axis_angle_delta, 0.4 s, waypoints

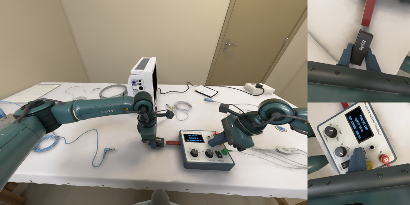R 379 -212 61, 12 46 -88, 97 -25 0, 0. L 401 18 23, 1 -16 -99, -100 1 -1, 32. Base. Camera 117 4 424, 82 4 -57, 5 -100 0

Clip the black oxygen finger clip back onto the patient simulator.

right position: 0.0 0.0 -0.5; rotation: -0.59 0.81 0.03 0.3
left position: 0.1 -0.3 -0.3; rotation: 0.30 -0.65 0.70 0.1; gripper: 2.0
base: 0.0 0.0 0.0
